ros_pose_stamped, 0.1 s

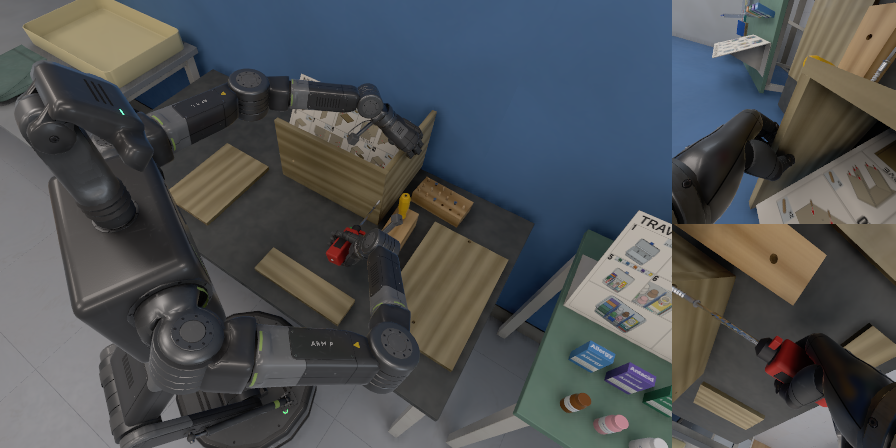R 420 46 113, -32 91 -26, 15 -22 -96, 1, tips 15 35 121, 23 57 122, 4 46 121, -12 51 119, -27 72 108. L 720 146 225, 47 22 -86, -31 95 8, 9, tips 16 -35 124, 20 -60 126, 3 -58 125, -12 -56 122, -27 -55 109. Base. Camera 122 -471 1050, 28 49 -83, 87 -50 0
right_pose: {position: {x: 0.4200, y: 0.0457, z: 0.1131}, orientation: {x: -0.776, y: -0.162, z: 0.081, w: 0.605}}
right_gripper: {position: 0.0015}
right_thumb: {thumb_x: 0.0152, thumb_y: 0.0351, thumb_z: 0.1212}
right_index: {index_x: 0.0230, index_y: 0.0573, index_z: 0.1224}
right_middle: {middle_x: 0.0036, middle_y: 0.0459, middle_z: 0.1206}
right_ring: {ring_x: -0.0120, ring_y: 0.0509, ring_z: 0.1194}
right_little: {little_x: -0.0272, little_y: 0.0724, little_z: 0.1083}
left_pose: {position: {x: 0.7197, y: 0.1461, z: 0.2250}, orientation: {x: -0.140, y: 0.953, z: 0.078, w: 0.256}}
left_gripper: {position: 0.0090}
left_thumb: {thumb_x: 0.0158, thumb_y: -0.0355, thumb_z: 0.1237}
left_index: {index_x: 0.0205, index_y: -0.0605, index_z: 0.1256}
left_middle: {middle_x: 0.0031, middle_y: -0.0584, middle_z: 0.1250}
left_ring: {ring_x: -0.0123, ring_y: -0.0561, ring_z: 0.1216}
left_little: {little_x: -0.0271, little_y: -0.0546, little_z: 0.1091}
base: {forward: 0.0000, left: 0.0000, turn_left: 0.000}

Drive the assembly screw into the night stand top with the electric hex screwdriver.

right_pose: {position: {x: 0.4247, y: 0.0467, z: 0.1153}, orientation: {x: -0.775, y: -0.164, z: 0.080, w: 0.605}}
right_gripper: {position: 0.0000}
right_thumb: {thumb_x: 0.0192, thumb_y: 0.0721, thumb_z: 0.1022}
right_index: {index_x: 0.0198, index_y: 0.0370, index_z: 0.1140}
right_middle: {middle_x: 0.0047, middle_y: 0.0439, middle_z: 0.1196}
right_ring: {ring_x: -0.0111, ring_y: 0.0461, ring_z: 0.1172}
right_little: {little_x: -0.0270, little_y: 0.0716, little_z: 0.1084}
left_pose: {position: {x: 0.7182, y: 0.1444, z: 0.2253}, orientation: {x: -0.140, y: 0.953, z: 0.078, w: 0.256}}
left_gripper: {position: 0.0000}
left_thumb: {thumb_x: 0.0230, thumb_y: -0.0833, thumb_z: 0.0914}
left_index: {index_x: 0.0194, index_y: -0.0300, index_z: 0.1101}
left_middle: {middle_x: 0.0050, middle_y: -0.0432, middle_z: 0.1171}
left_ring: {ring_x: -0.0114, ring_y: -0.0477, ring_z: 0.1181}
left_little: {little_x: -0.0270, little_y: -0.0545, little_z: 0.1091}
base: {forward: -0.0001, left: 0.0001, turn_left: -0.001}
